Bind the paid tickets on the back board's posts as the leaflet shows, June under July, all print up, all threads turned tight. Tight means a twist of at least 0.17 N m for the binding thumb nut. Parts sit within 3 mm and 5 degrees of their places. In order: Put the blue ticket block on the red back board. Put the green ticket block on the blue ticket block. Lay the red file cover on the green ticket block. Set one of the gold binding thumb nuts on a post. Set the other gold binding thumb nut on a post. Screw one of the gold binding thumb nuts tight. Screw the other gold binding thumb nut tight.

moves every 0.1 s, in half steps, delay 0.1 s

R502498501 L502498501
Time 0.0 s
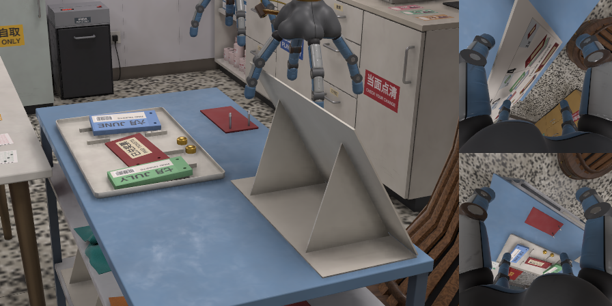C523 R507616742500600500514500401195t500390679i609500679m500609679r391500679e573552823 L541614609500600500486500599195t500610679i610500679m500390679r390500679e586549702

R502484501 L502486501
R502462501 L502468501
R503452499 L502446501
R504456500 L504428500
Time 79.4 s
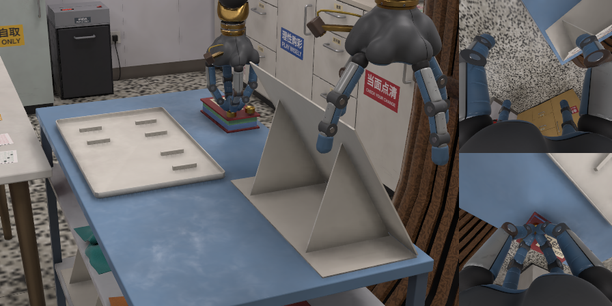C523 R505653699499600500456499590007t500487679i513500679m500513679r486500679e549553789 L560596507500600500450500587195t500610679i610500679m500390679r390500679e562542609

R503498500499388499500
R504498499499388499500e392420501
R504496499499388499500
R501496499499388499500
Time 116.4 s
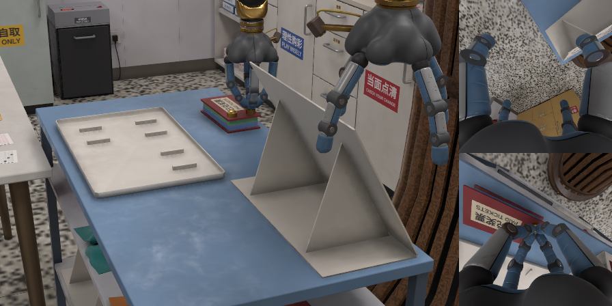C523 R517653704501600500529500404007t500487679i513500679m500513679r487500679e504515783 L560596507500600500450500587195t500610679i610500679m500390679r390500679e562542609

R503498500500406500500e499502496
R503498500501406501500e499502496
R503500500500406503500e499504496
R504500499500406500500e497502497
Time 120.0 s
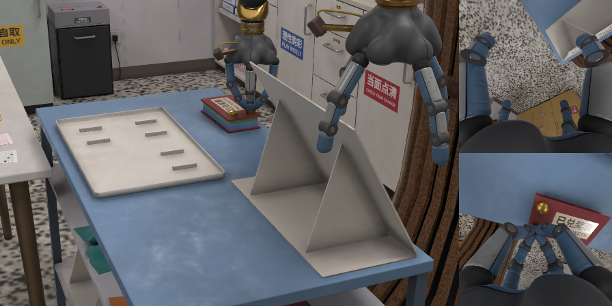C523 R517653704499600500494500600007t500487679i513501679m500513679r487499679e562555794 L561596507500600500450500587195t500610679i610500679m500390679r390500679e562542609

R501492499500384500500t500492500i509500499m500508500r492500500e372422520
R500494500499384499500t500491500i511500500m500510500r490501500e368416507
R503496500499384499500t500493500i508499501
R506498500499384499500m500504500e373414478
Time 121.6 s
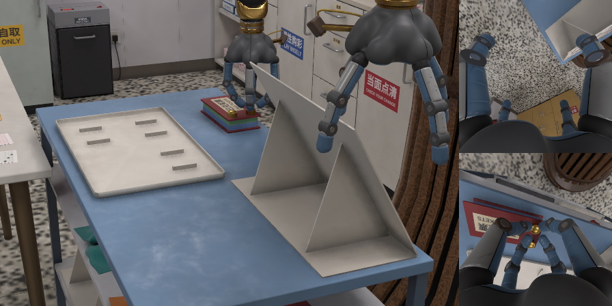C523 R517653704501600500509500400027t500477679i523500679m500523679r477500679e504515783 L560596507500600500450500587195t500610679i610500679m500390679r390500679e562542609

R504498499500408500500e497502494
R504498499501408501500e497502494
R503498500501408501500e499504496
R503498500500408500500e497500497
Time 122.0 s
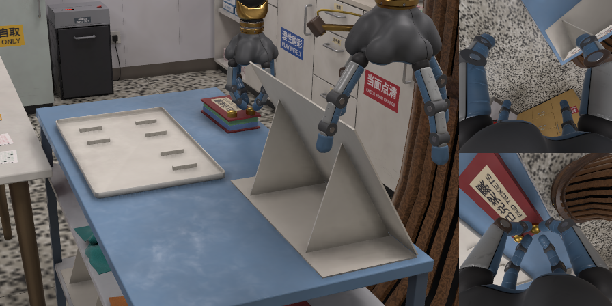C523 R517653704500600500572500431027t500477679i523500679m500523679r477500679e504515782 L560596507500600500450500587195t500610679i610500679m500390679r390500679e562542609

R503498500500408500500e499502499
R503502500500408500500e501506499
R503508500500408500500e504510499
R503508500500406500500e506512497
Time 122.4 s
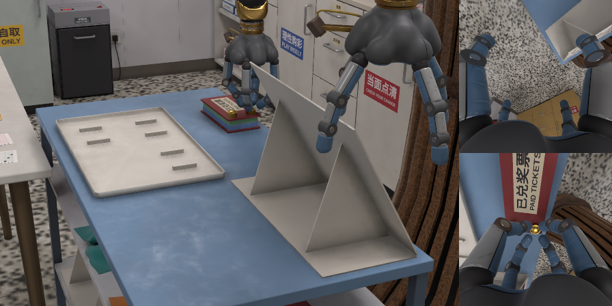C523 R517654704501600501600500494027t500477679i523500679m500523679r477500679e505516783 L560596507500600500450500587195t500610679i610500679m500390679r390500679e562542609

R504506499499406501500e504510499
R501506499499414501500t500503500i497500500m500498500r503500500e504510499
R503504500500448500500t500505500i495500500m500495500r505500500e503508497
Rt500505500i495500500r506500500
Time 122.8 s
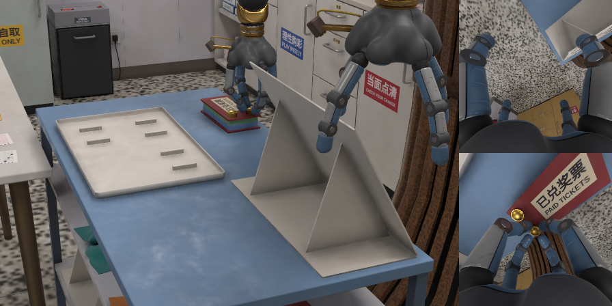C523 R517655704500600500586500551023t500479679i521500679m500522679r479499679e506518783 L560596507500600500450500587195t500610679i610500679m500390679r390500679e562542609

R503498500t500501500i498500500m500498500r502501500
R503498500500500500500t500505496i493500495m500494496r508500495
hold
R503500500501508501500t500507497i492500496m500493497r508500496
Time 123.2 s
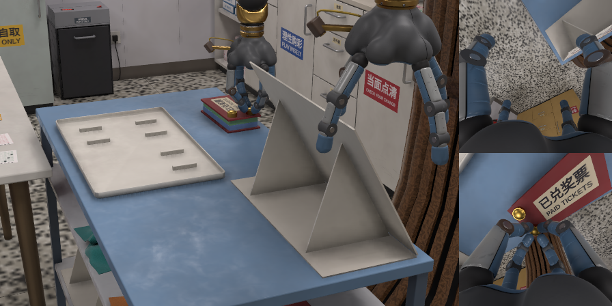C523 R517655704500600500586500552013t500483677i516500676m500516676r483500677e506517783 L560596507500600500450500587195t500610679i610500679m500390679r390500679e562542609

R503500500501548501500r506500498
R503502500500588500500i494500498m500496498r507500497e582566551
R503502500499606501500t500502499i493501497m500495497r507499497
R503502500501612501500t500503499i492501496m500494497r508499496
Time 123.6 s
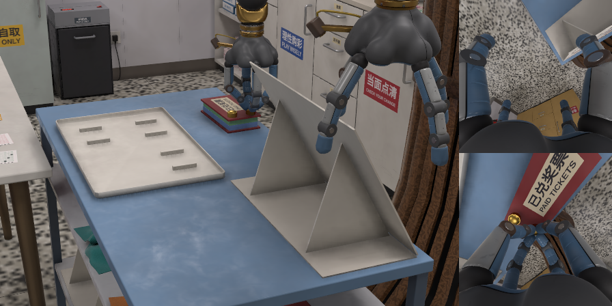C523 R517655704500600500600500499007t500487676i515498677m500514676r485501677e521529792 L560596507500600500450500587195t500610679i610500679m500390679r390500679e562542609

R503502500501612501500t500503498i491502495m500493496r509499495e614584526
R503504500501612501500t500504498i490502495m499492496r510499495
R501506501501612501500t500505497i489502494m499491495r511499494e619582502
R501510501500610500500t500506497i488502493m499490494r512499493
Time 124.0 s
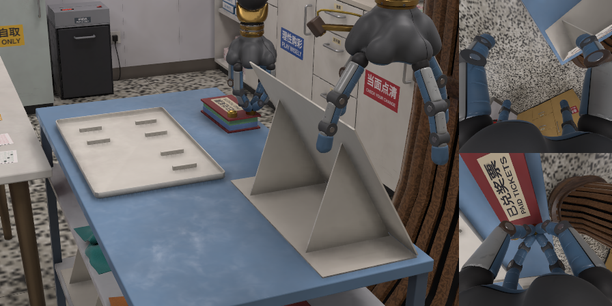C523 R517655704501600500566500425007t500487676i515498677m501514676r486501677e546546796 L560596507500600500450500587195t500610679i610500679m500390679r390500679e562542609

R501512501500608500500i487502492m499489493r514499492e611574477
R501516501501604501500r513499493e600566468
R503518500503600500500i487502493m499489494e557542473
R504522502501598499500i488502493m499490494r512498493e516518485
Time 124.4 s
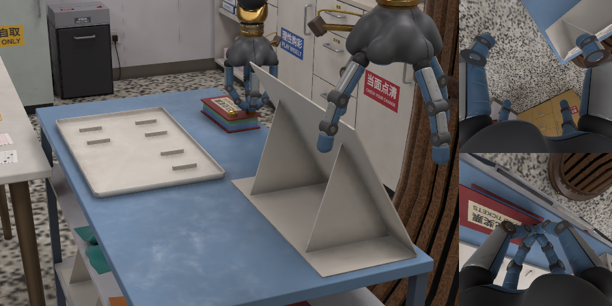C523 R517655704500600500493500400007t500487676i515498677m501514676r486502677e565557792 L561596507500600500450500587195t500610679i610500679m500390679r390500679e562542609

R504522502501596499500e502508493
R504522502500594500500e500506494
R504522502500592500500e499504496
R504522502499592499500e497504494
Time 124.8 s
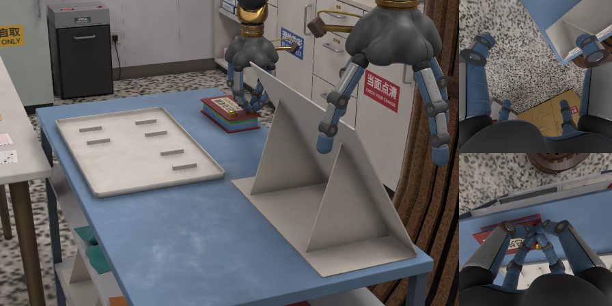C523 R517655704500600500430500429007t500487676i515498676m501514676r486502677e566558792 L560596507500600500450500587195t500610679i610500679m500390679r390500679e562542609

R504522502499594499500i486502493m499488494r514498493e500504494
R504522502500594500500e500504494
R506522500500594500500e500504494
R506522500500594500500e500506494
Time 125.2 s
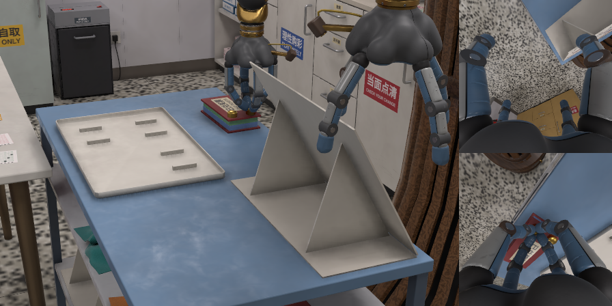C523 R517655704500600500400500491007t500487676i515495677m504514677r486505677e565557792 L560596507500600500450500587195t500610679i610500679m500390679r390500679e562542609

R504522499499594499500i487505493m496489494r512495493e500506494
R504522499499594499500t500505497i488506494m495490494e502506493
R504522499500594500500i489507494r511492494e502506493
R504520499500594500500t500504498m493491495e500506492
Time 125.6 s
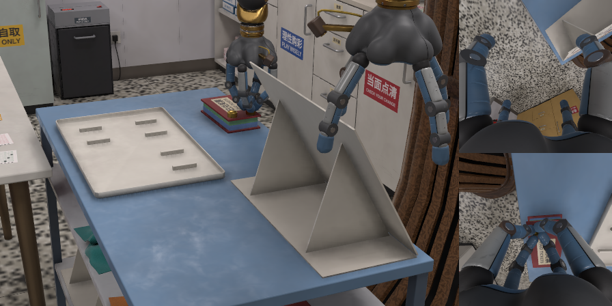C523 R517655704500600499418500557007t500488675i515493676m509514676r487511676e565557792 L560596507500600500450500587195t500610679i610500679m500390679r390500679e562542609

R503520500500574500500t500505497i487507493m491489494r511489494e500506492
R504520502500538500500t500506497i486506492m491487493r512487493e500506492
Ri485506492m490487492r513486493
Rt500507496i484507491m490485491r514485492
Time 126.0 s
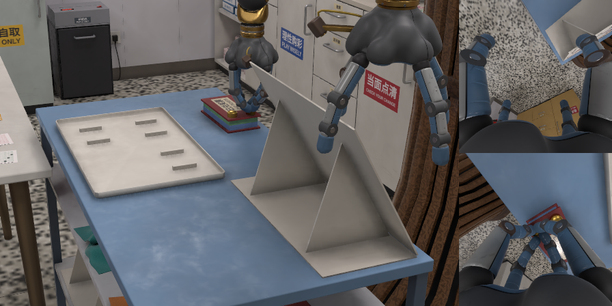C523 R517655704500600499440501580006t500488675i514493676m510514676r489515675e566557793 L560596507500600500450500587195t500610679i610500679m500390679r390500679e562542609

Rt500508496
R504512502503482500500t500506497i486504492m495487492r512491492
R504502502503446500500t500498500i497504497m496497497r503492497
R504490502503440500500t500488503i509504502m496509502r491492502
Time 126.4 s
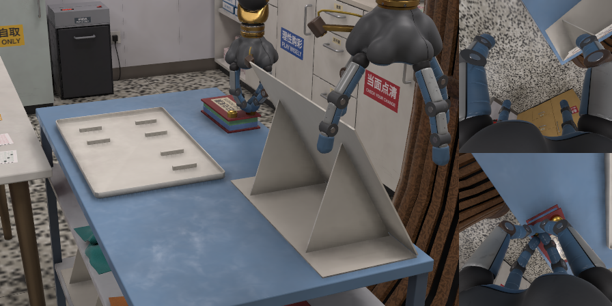C523 R517655704500600499426500567006t500488675i514495676m508514675r486513676e560554794 L560596506500600500450500587195t500610679i610500679m500390679r390500679e562542609

R504480502500468500500t500486504i513504503m496513503r487494503e446466513
R506464500500490500500t500489503i512503503m493513504r486495503e447462514
R506450500r492493502e435448516
R520434503500482500500t500495500i506501501m497506501r494494501e426430521
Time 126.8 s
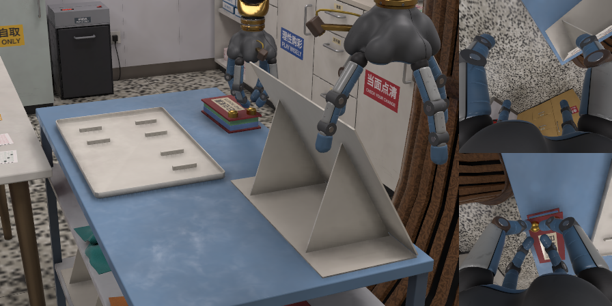C523 R517648704499600500417500555033t500474679i526499678m501526679r473503678e548544799 L560596507500600500450500587195t500610679i610500679m500390679r390500679e562542609

R541418511500452500500t500491500i510501500m499509500r491496500e431416530
R558416514500432500500t500486500i514500500m500514500r487499500e436412528
R566426517500424497500t500484500i517500500m500517500r484500500
R559444515500434497500t500483500i518500500m500518500r482500500
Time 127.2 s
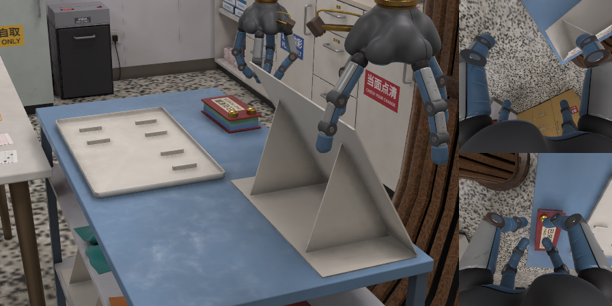C523 R528631707499600499401499513062t500459679i540500678m500540679r460500678e534525805 L560596507500600500450500587195t500610679i610500679m500390679r390500679e562542609

R542462512501454499500t500487500i515500500m500515500r485500500
R525480506501474499500t500492500
R511492500
hold
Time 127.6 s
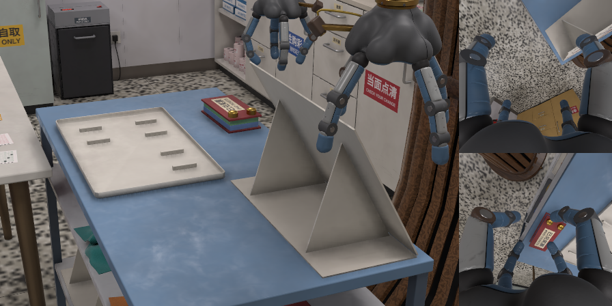C523 R534625709500600500401500490089t500445679i554500678m500554679r446500678e529518806 L560596507500600500450500587195t500610679i610500679m500390679r390500679e562542609

hold
R503500500500500500500
hold
hold
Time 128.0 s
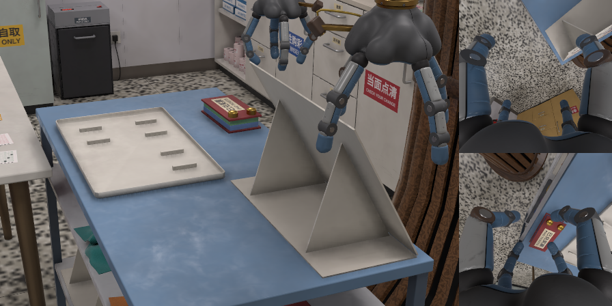C523 R534625709500600500401500490090t500445679i555500678m500555679r446500678e529518806 L560596507500600500450500587195t500610679i610500679m500390679r390500679e562542609

hold
hold
hold
hold
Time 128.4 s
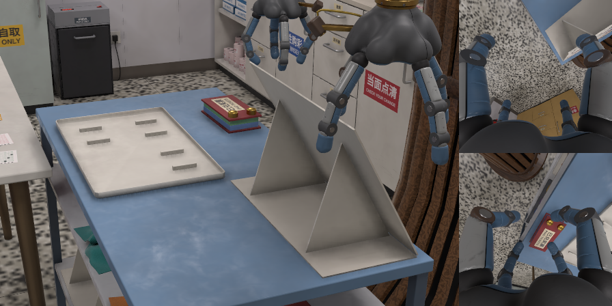C523 R534626709500600500401500490090t500445679i555500678m500555679r445500678e529518806 L560596507500600500450500587195t500610679i610500679m500390679r390500679e562542609

hold
hold
hold
hold
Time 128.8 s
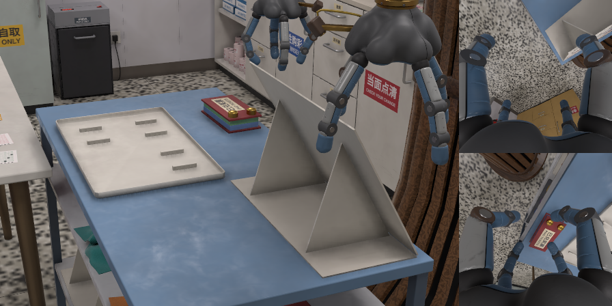C523 R534626709500600500401500490090t500445679i555500678m500555679r445500678e529518806 L560596507500600500450500587195t500610679i610500679m500390679r390500679e562542609

done
